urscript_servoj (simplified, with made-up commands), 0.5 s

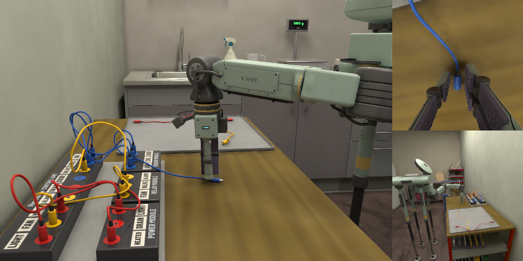R joints -69 100 83 112 77 95 -30, 660 98 33, -5 1 -100, -23 -97 0, 23. Torso joints 611. Base. Camera 768 894 357, -9 -96 -27, -100 9 0
servoj([-1.2009, 1.7418, 1.4531, 1.9474, 1.3468, 1.6581, -0.5274])
rq_move(207)
set_torso([0.611])
set_base([0.000, 0.000, 0.0000])

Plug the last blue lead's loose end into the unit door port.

servoj([-1.2046, 1.7267, 1.4752, 1.9576, 1.3692, 1.6419, -0.5194])
